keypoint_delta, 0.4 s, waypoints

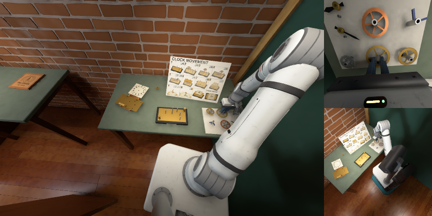R 447 665 416, -1 100 -1, -100 -1 6, 12. Base. Camera 708, 0 83 55, 100 0 0

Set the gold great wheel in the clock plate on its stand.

R484424494489500500512500499 B500500500
